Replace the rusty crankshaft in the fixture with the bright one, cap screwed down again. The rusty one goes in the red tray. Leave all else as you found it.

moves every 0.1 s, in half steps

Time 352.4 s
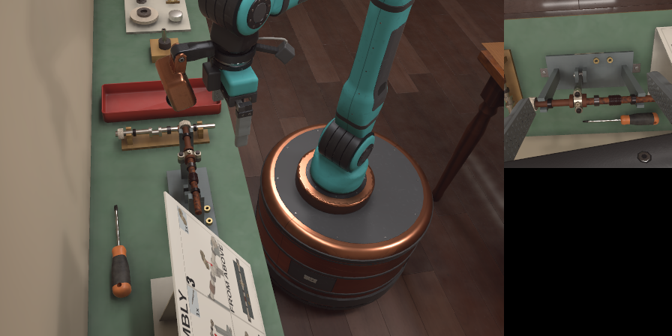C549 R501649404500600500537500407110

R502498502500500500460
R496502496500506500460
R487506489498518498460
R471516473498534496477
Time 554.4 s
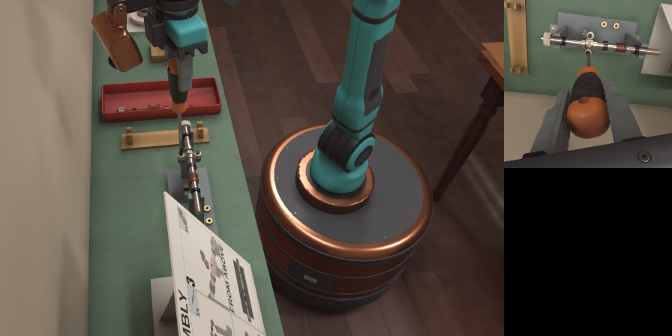C549 R480630405501600499544499410031

R502500498502640500500
R500500498502640500500
R500500498502640500500
R498500500502640500500
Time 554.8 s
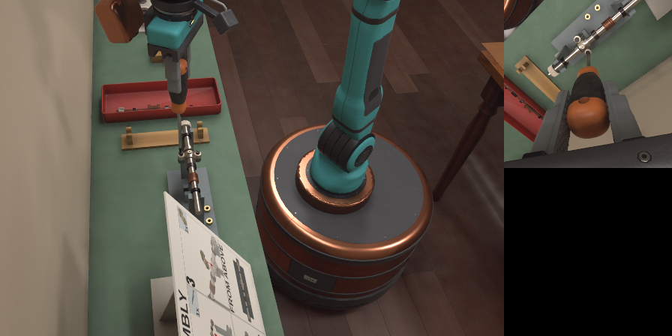C549 R480630404500600499464499407031

R500500500502628500500
R500500502502596500500
R500498502502558500500
R500492502502526500500
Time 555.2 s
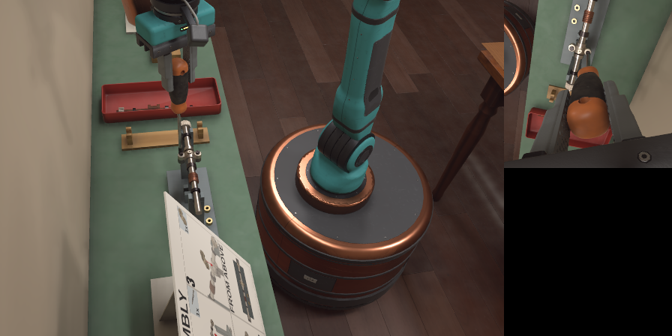C549 R480630404500600499422499437031

R500488502502498500500
R502488504500450500500
R504492506500404500500
R504496506500372500500
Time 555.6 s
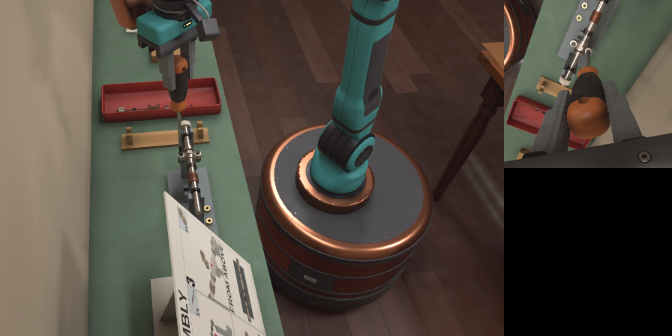C549 R480629404500600500438500422031

R504496506500364500500
R502496506498362502500
R502496508498364500500
R500496508498362500500
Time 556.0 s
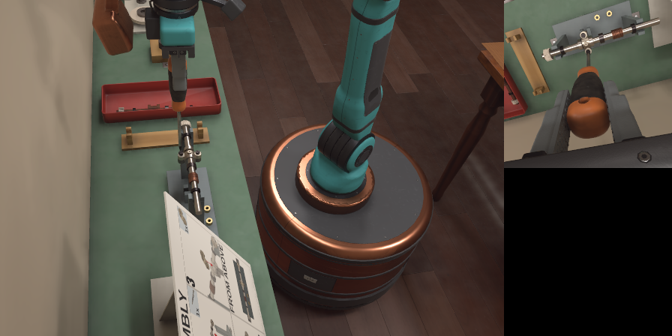C549 R480629405500600500524500403031

R500498508500362500500
R498498506500362500500
R498498506500364500500
R498496506498364500500
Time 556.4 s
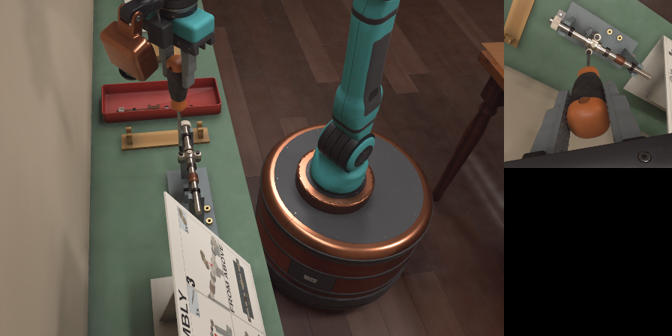C549 R480629405500600500587500450031

R498496504498362500500
R498496504498362500500
R498498502500362500500
R496498502500364500500
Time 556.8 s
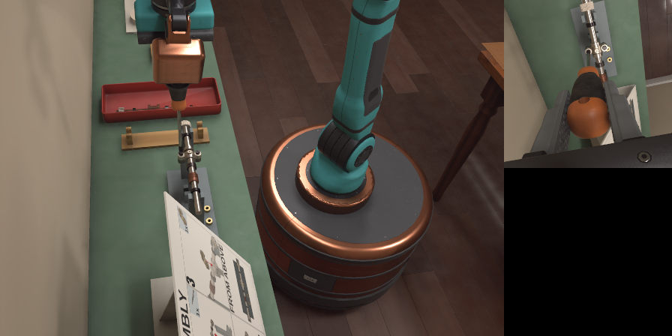C549 R479629405500600499596500529031

R498498502500392500500
R500500502500428500500
R502504502500466500500
R502506502500486500500
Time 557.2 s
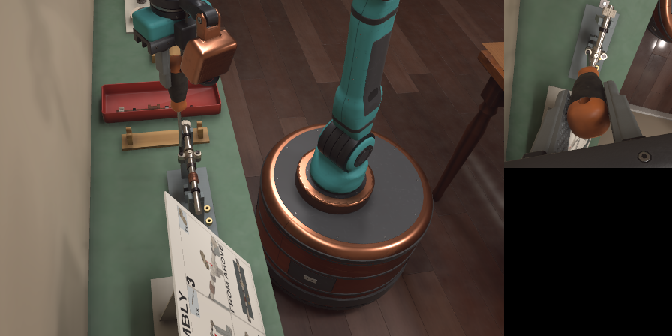C549 R479630405500600500575500566031

R500506502
R500504502
hold
hold
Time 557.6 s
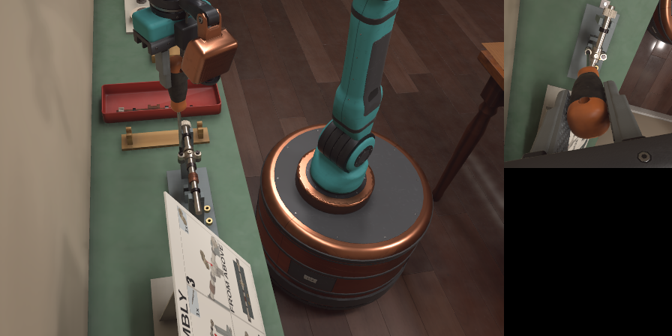C549 R479630405500600499575500567031

hold
R502498502
R502492502
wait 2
R500496504
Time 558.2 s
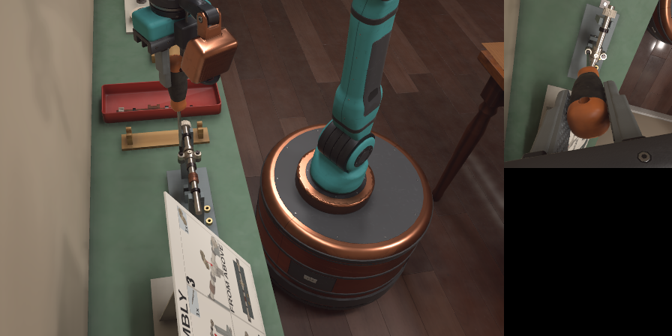C549 R479629405500600500575500566031

R500500502
R500504502
R502506502500498500500
R502504504
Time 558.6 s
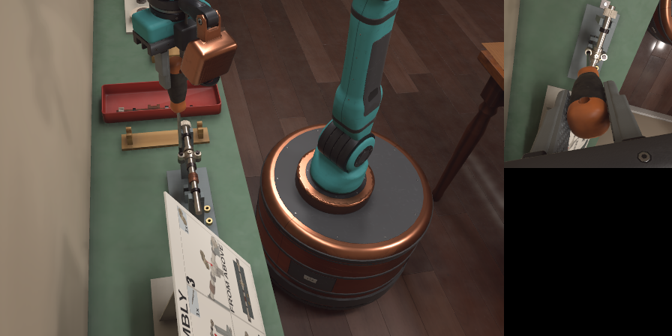C549 R479630405500600500574500567031

hold
hold
hold
R502500502500546500500
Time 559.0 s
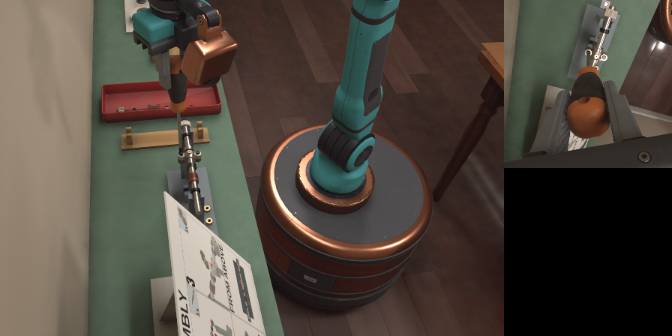C549 R479630405500600499574500567031

R504500502500592500500
R506500502500628500500
R506500502500636500500
R506500502500638500500
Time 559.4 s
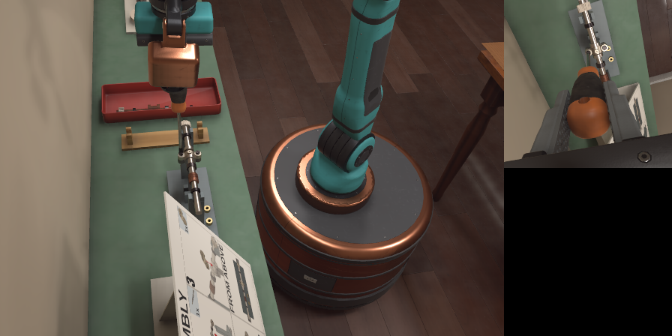C549 R479630405500600500600500503031

R506500502500640500500
R504500500500640500500
R504500500500640500500
R504500500500638500500
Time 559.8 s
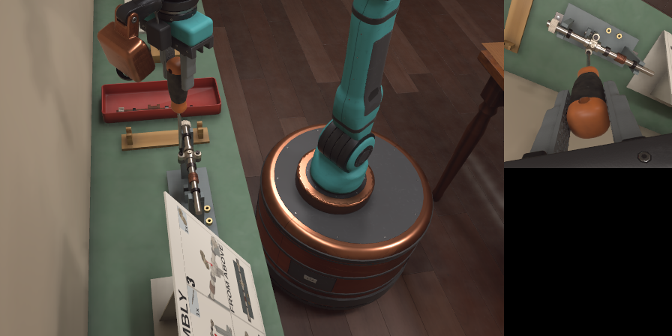C549 R480630405501600500570499429031

R504500498500638500500
R504500498500638502500
R502500498500640500500
R500500498500640500500
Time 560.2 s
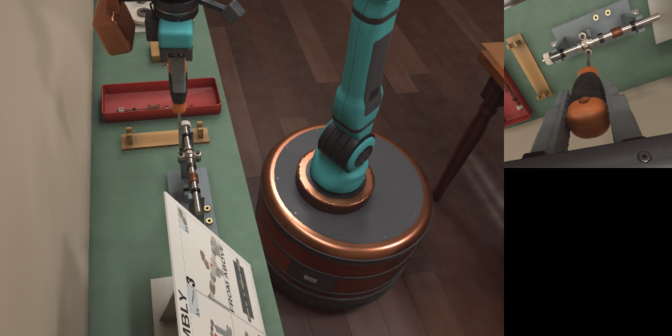C549 R480630405500600500497500400031

R498500498500640500500
R498500498500638500500
R498500498500616500500
R500500500500580500500
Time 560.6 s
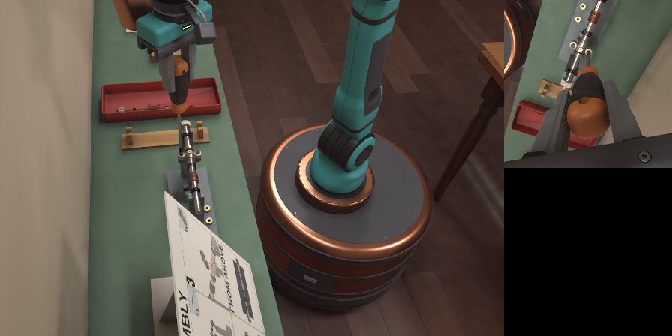C549 R480630404500600499429500430031

R500496502500544500500
R500490502
R502488504500478502500
R502488504500428502500
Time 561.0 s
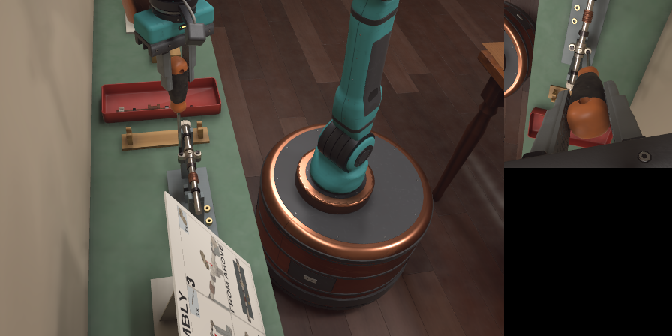C549 R480629404500600499422500437031

R504494506500388502500
R504496506500368500500
R504498506500364500500
R502496506500364500500
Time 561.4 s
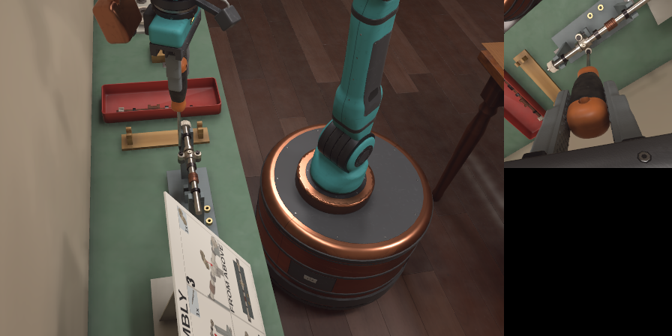C549 R480629404500600500492500400031

R502496508498364500500
R500496508498364500500
R500496508498362500500
R498498506500362500500
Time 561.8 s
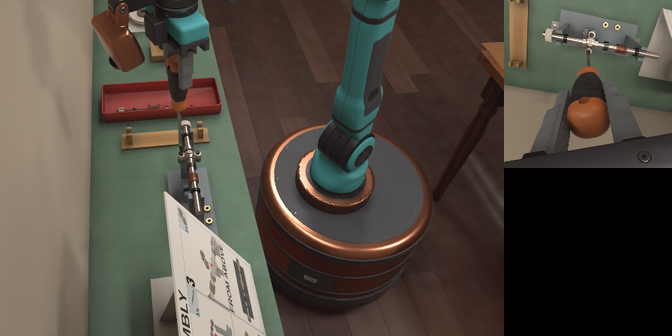C549 R480629405500600500566500425031

R498498506500362500500
R498498504500362500500
R498496504498362500500
R498496502498362500500
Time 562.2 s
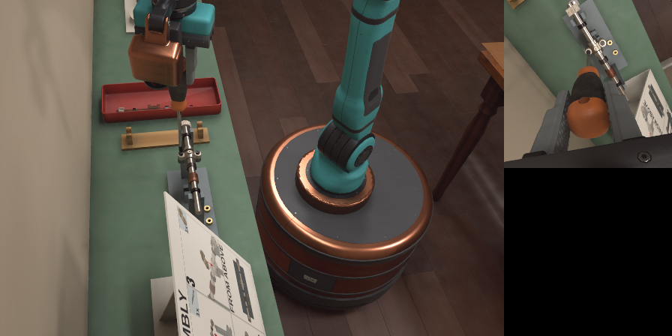C549 R480629405500600500600500497031

R496496502500362500500
R496498502500374500500
R498500502500406500500
R500502502500444500500
